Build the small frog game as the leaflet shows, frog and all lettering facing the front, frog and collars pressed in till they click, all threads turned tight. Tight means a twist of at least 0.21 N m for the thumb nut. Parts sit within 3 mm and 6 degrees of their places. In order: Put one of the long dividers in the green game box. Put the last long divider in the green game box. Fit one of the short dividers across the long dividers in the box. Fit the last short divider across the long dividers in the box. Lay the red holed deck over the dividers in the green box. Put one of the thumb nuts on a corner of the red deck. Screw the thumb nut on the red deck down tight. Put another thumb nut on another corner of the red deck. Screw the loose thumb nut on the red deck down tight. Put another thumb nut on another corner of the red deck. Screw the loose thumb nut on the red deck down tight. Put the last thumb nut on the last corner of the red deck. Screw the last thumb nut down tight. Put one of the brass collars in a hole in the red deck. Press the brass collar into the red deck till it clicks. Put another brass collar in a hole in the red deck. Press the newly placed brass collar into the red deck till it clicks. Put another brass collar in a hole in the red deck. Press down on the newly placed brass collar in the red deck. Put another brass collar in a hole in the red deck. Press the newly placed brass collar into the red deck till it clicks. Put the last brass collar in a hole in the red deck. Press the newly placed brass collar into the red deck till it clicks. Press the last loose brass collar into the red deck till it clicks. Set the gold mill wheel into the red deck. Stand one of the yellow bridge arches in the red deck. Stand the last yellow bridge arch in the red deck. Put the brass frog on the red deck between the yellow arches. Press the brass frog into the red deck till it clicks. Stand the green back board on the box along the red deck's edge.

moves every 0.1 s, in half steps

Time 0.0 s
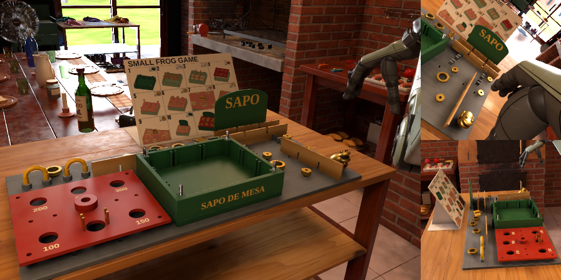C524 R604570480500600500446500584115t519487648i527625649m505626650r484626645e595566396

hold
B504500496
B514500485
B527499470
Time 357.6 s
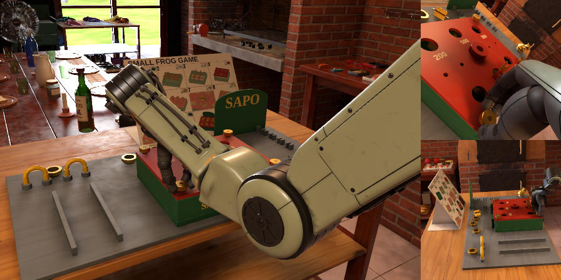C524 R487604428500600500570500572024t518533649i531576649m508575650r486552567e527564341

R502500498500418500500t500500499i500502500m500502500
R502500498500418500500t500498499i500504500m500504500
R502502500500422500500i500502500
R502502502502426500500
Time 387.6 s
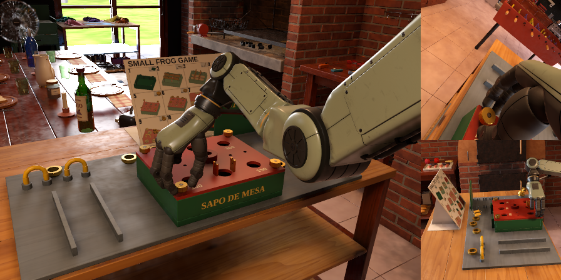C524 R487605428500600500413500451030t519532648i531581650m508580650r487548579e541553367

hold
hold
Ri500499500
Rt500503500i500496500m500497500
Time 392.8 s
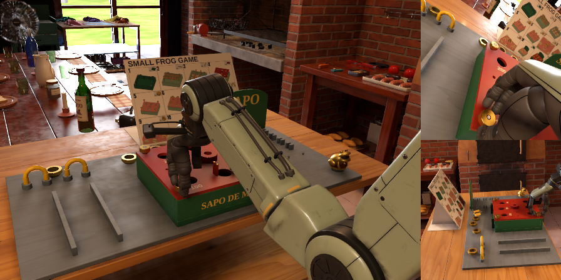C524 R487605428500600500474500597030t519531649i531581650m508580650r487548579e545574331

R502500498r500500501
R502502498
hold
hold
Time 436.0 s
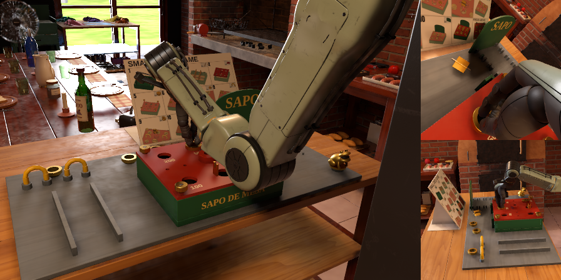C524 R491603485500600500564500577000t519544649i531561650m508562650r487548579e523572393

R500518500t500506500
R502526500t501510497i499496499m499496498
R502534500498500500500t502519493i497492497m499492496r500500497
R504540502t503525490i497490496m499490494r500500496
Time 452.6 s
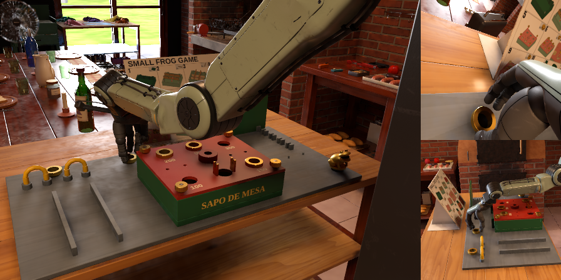C524 R443623500501600500517500599046t519524649i530588650m508588650r487548580e501555408

R500516500t500504500i500496500m500495500
R500510500t500504500i501496500m500495500
Rt500499500i501496500m500495500
Ri500495500m500500499
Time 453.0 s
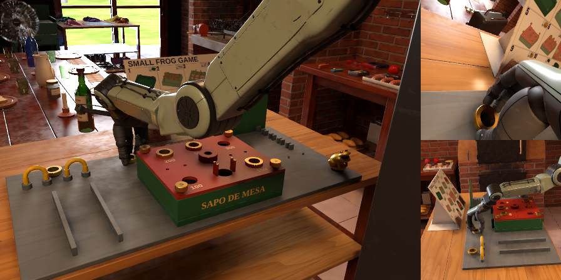C524 R443624501500600500517500599041t519524649i531584650m508584650r487548580e501555408

Rt500504499i499500500m500498499
Rt501514497i499497499m500495498r500501498
Rt502520496i499495498m500492498r500500496
Rt501517497i500494499
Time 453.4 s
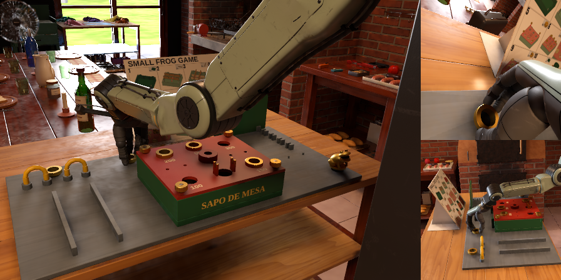C524 R443625500500600500517500599038t520527648i531584650m508584650r487548577e501555408

R500498500t501517497i499492499m500491498r500500496
R500478500500500502500r500500497
R502454500i499492498r500500497
R512432500t501518496i499492498m500490497r500501497
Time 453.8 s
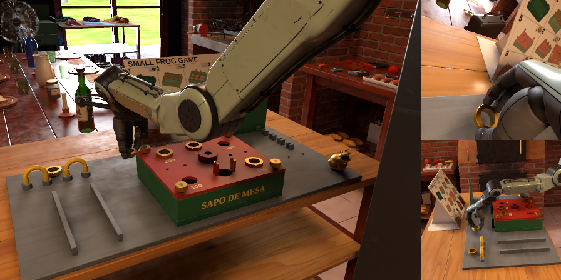C524 R443618500500600500517500599037t519527649i531584650m508584650r487548573e502556407

R527422497500498500500r500501497
R547438496500484500500t502520495i499491498m499490496r500501497
R567464496498470498500t502523494i499490497m499488496r500501497
R585478495498466498500t502524494i499489497
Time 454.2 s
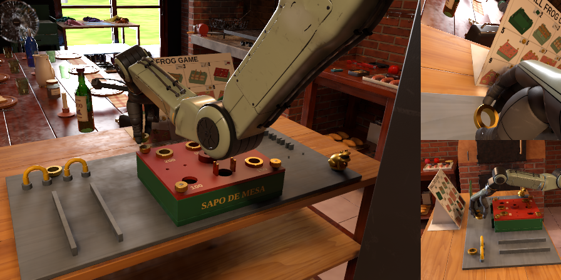C524 R455606500500600500502500600037t519528648i531583650m508583650r487550569e510563404

R596478494500464500500r500501498
R600480493500464500500r500502499
R600478493500464500500
R600478493498464500500
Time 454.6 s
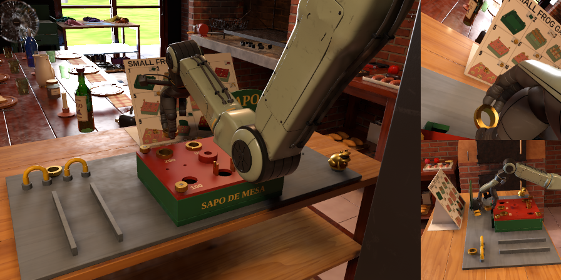C524 R477601498500600501475499597037t519528648i531583650m508583650r487552567e526571398

R601480495498464500500
R601480495498464500500
R599478495498466500500
R600480493498466500500
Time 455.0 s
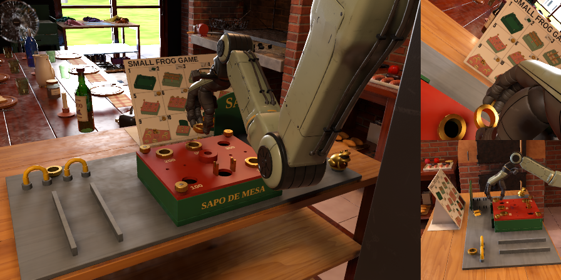C524 R499596496500600501449499586037t519528648i531583650m508583650r487552567e537574396

R596482494500466498500
R571502497500474498500
R542524499498486500500
R518536498496494499500
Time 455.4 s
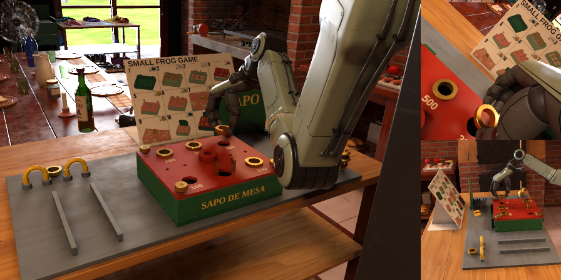C524 R512598495500600501436499577037t519528648i531583650m508583650r487552567e544574396

R504534499
R500520500
hold
hold
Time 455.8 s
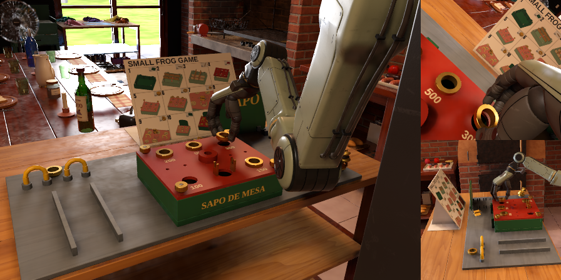C524 R512602495500600500436500576037t519528648i531583650m508583650r487552567e544574395

hold
R500508500
R500516502
R500516502
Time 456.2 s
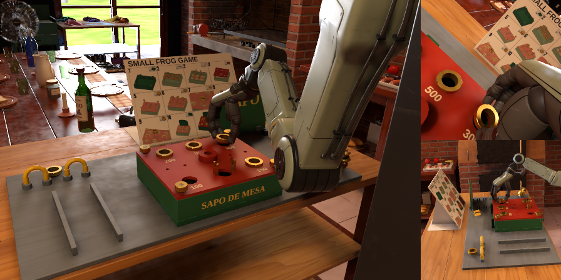C524 R512604496500600500436500577037t519528648i531583650m508583650r487552567e544575395

R500510500
R500508498
R500504500
hold
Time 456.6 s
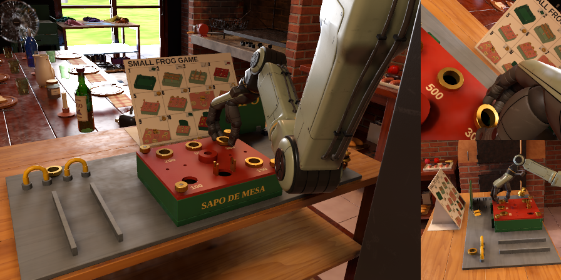C524 R512606496500600500436500576037t519528648i531583650m508583650r487552567e544575394

hold
Rt501512498i499494499m500494498
R500496500t500499500i500499500m500499500
Ri500501500m500501500
R500496500m500501500
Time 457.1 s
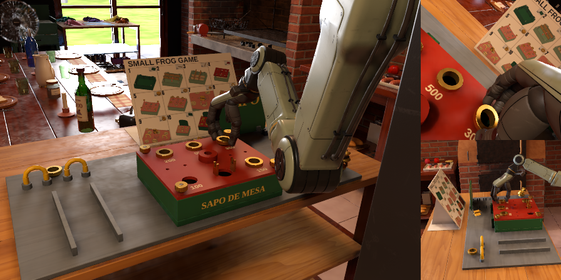C524 R512605496500600500436500577040t519525649i532584650m508584650r487552567e544575394

Rt500501500i500501500m500501500
Rt500499500i500501500m500501500
Rt500496500i500505500m500505500r500500501
Rt500494500i499507500m500507500r500498505
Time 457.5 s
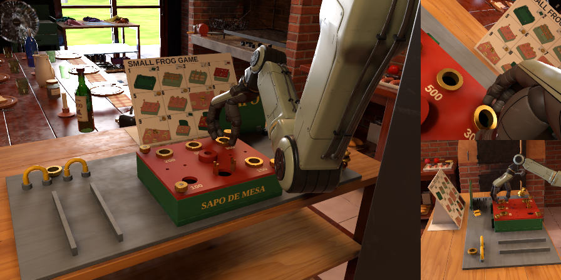C524 R512605496500600500436500577044t519524649i532587650m508586650r487552568e544575395

Rt500496500i499505500r500499506
R500498498t500506500i499495500m501495500r500497511
R501490496i500495500m501494500r500498508
R503484494i500495500m500494500
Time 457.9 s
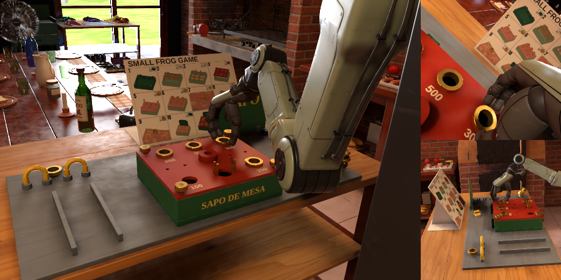C524 R513604495500600500436500577042t519526649i531587650m508586650r487549579e544575394

R502486496t500505500i500495500m500495500
R500492500t500504500m500494500
Rt500504500i500495500m500494500
R500498500t500505500i500495500m500494500
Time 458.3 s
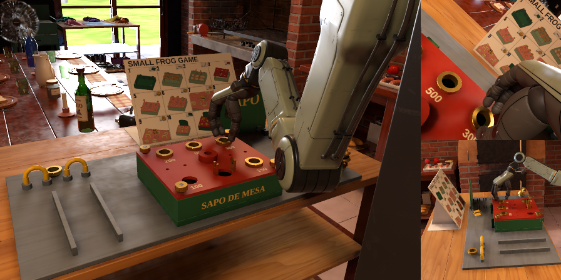C524 R513602495500600500436500577031t519531649i531581650m508580650r487549580e544575395

Rt500505500i500495500m500494500
Rt500505500i500495500m500494500
Rt500505500i500495500m500494500
Rt500505500i500495500m500494500
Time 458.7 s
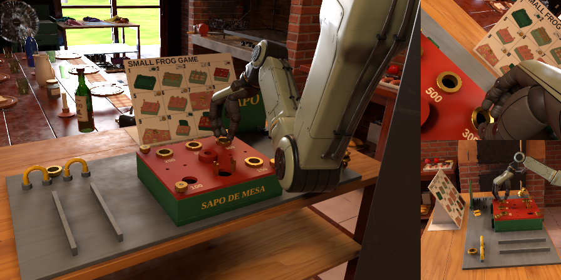C524 R513602495500600500436500577018t520537649i531575650m508572650r487549580e544575395

Rt500505500i500495500m500494500
Rt500505500i500495500m500494500
R500502500502498500500t500505500i500495500m500494499
R500506500t500505500i500495500
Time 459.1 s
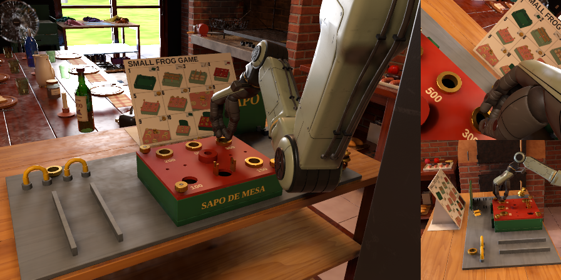C524 R513602495500600500435500576004t520543649i531569650m508564650r487549580e544575395

R500512500t500505500i500495500
R500516500t500505500i500495500m500499500
R500520500t500505498i499497499m500498499
R500528500t501520493i498491496m499492496r500500498
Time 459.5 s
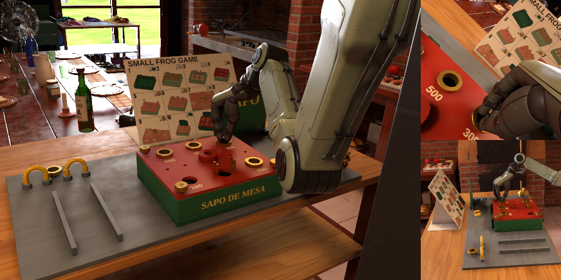C524 R513603495500600501435499576000t520546649i531564651m508562649r487549580e544575394

R500536500t503533486i496484493m498486493r500500496
R498540502t505537482i496484493m498485492
R495540505i497486494r500500496
Rt505533483m500489493r500500497
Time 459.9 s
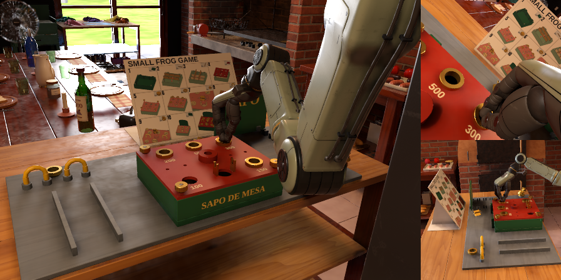C524 R514603494500600501435499576000t520551648i529560649m507556647r487549575e545575394

Rr500500497
Rt504533484r500501497
Ri495488494r500501497
Rr500501497
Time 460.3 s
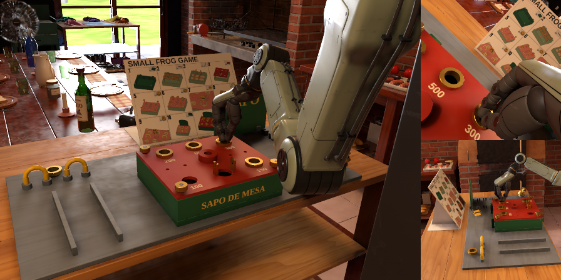C524 R514604494500600501435500576000t520551648i532558648m507556647r487550571e544575394

R493532507t504530486i495490495m500492495
R493518505t501509495i499503499m501507500r500499502
R493500505t500483501i501528503m501523503r500499507
R493480505t499468502i502532502m501535504r500499510
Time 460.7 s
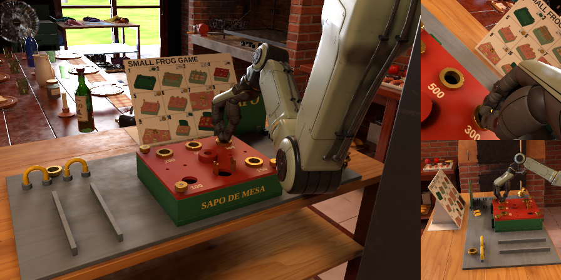C524 R514604494501600500435500576000t520551647i530563649m508560647r487549571e544575394

R496458501t499467502i503528501m500528502
R501446496i499513499m499516500
R502450496
R502466500
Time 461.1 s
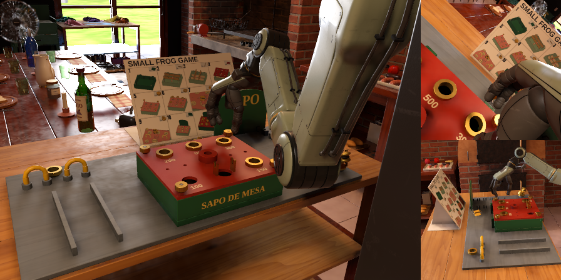C524 R513593494500600501435499576057t519518648i531595650m508594650r487549580e544574397

R499480504m500501500
R498490502
hold
R500500498
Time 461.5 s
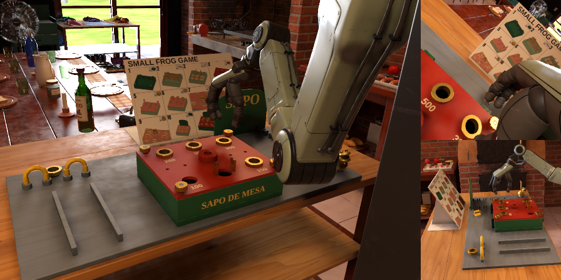C524 R513591495500600501435500576059t519517648i531595650m508595650r487549580e544573399

hold
R500504500
R500516502e500514500
R500532500e500532502
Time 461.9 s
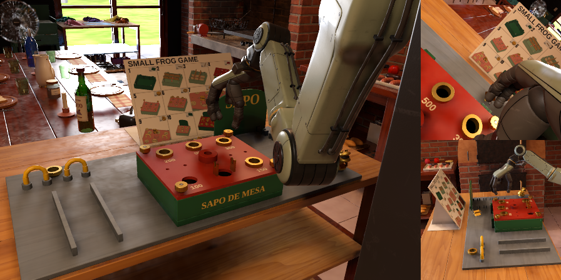C524 R513592495500600501435499576059t519517648i531595650m508595650r487549580e544574399

R500542500e500542500
R500540500e500542502
R500528500e500532502
R500512500
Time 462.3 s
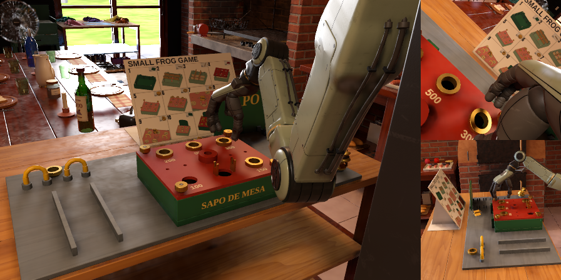C524 R513600495500600501435500576059t519517648i531595650m508595650r487549580e544583399

hold
hold
hold
hold
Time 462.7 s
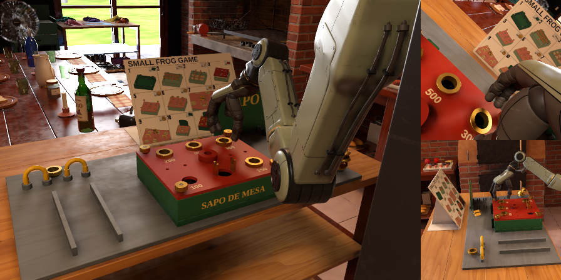C524 R513600495500600501435499576059t519517648i531595650m508595650r487549580e544583399

R476500497
R447498491
R421496488
R403496486500502500500
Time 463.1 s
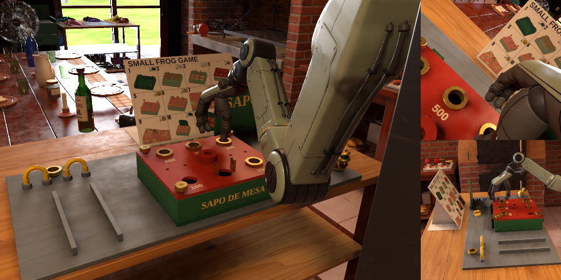C524 R502600493500600501435500576059t519517648i531595650m508595650r487549580e540583398

R395496485
R395496485
R397496485
R395494485
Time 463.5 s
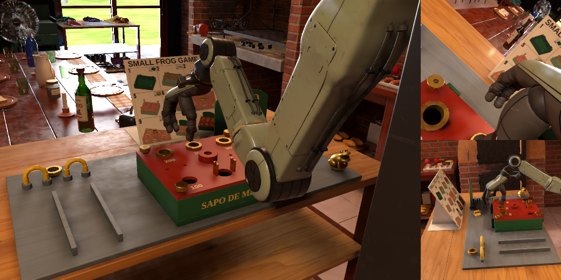C524 R479599490501600500436500577059t519517648i531595650m508595650r487549580e531581399

R393494484
R393494484
R395496485
R395496485
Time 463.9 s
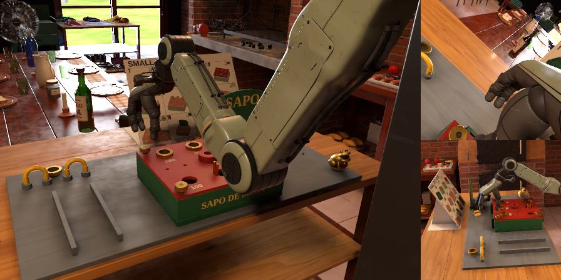C524 R455598487501600500436500577059t519517648i531595650m508595650r487549580e520578401

R395496485
R395494485500500502500
R397494485
R395494485
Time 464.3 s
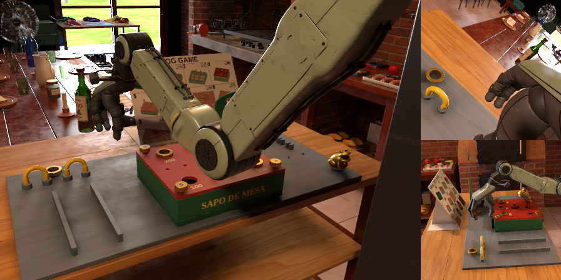C524 R432597483500600500436501577059t519517648i531595650m508595650r487549580e508571404

R395494485
R395494485
R395498487
R401506487
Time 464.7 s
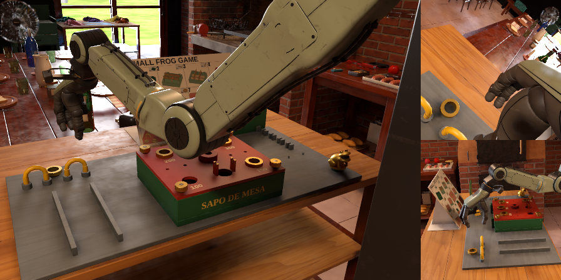C524 R408596480501600499436501577059t519517648i531595650m508595650r487549580e494562406

R419536488
R444568493
R474582497
R494576499
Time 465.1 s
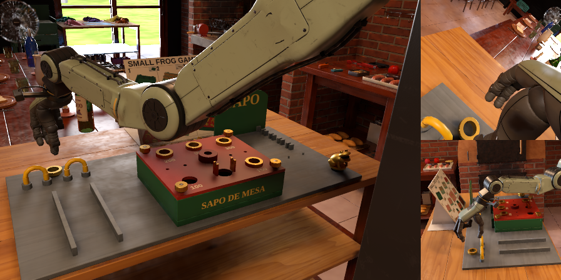C524 R395607477501600499436501577059t519517648i531595650m508595650r487549580e486555406

R504560502
R504542502
R504522502
hold
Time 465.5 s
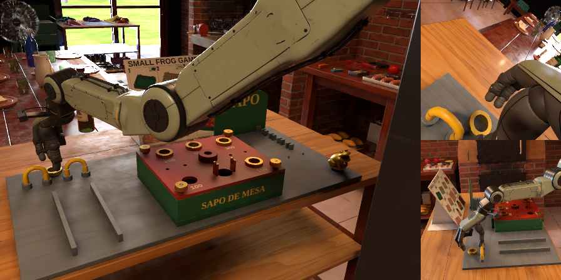C524 R395618478500600500436500577059t519517648i531595650m508595650r487549580e486555406

hold
hold
R502510498t500504500i500496500m500497500
R502520496t500505500i500495500m500495500
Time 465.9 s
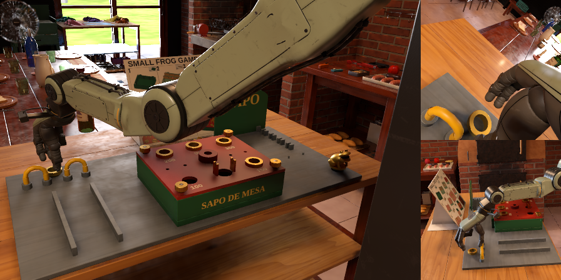C524 R395619478500600500436500577057t520518648i531594650m508594650r487549580e486556405

R502522496t500505500i500495500m500495500
R502520498t500504500i500495500m500495500
R502516500t500503500i500495500m500495500
R500510502t500503500i500495500m500495500
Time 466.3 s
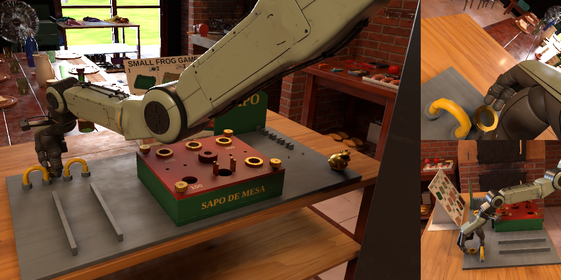C524 R395623477500600500436500577046t520523648i530588650m508588650r487549580e487556405

Rt500503500i500495500m500495500
Rt500504500i500499500m500495500
Rt500503500i500498500m500499500
Rt501512498i499494498m500495498r500500497
Rt501521495i499489497m500491496r500500496
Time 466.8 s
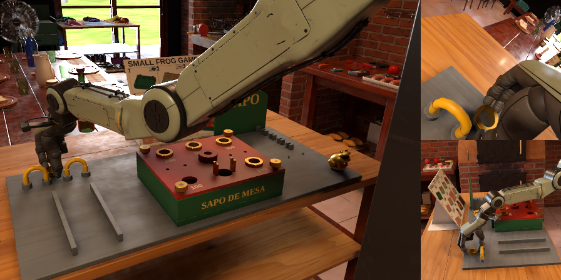C524 R395624477500600500436500577040t520525649i531585650m508584650r487549580e486556406

Rt502523494i499488497m500489496
R500496500t502524494i499487497m500489496r500500496
R500474500
R502450498r500500497
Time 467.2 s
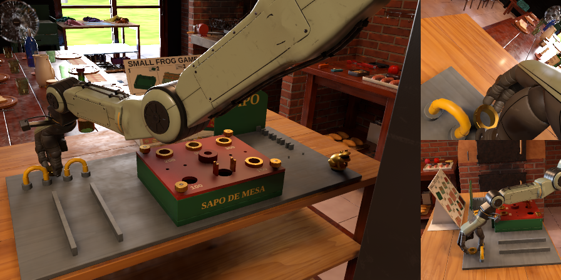C524 R395622477500600500436500577037t520527648i531584650m508583649r487549574e487556405

R513436494i498487497r500501497
R526430489
R542442485500504500500r500501497
R561468478498508498500
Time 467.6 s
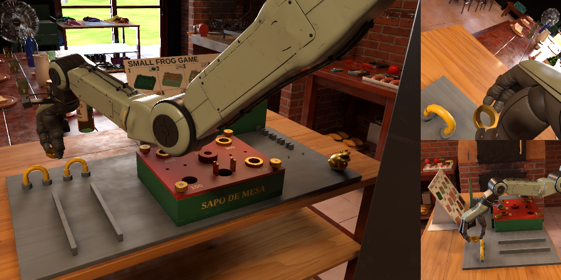C524 R401608475499600501437499577037t520527648i531584650m508583649r487550571e492562402

R574484471498510498500m499489497r500501497
R583486468498510498500
R591488465498510498500
R595486464498510498500
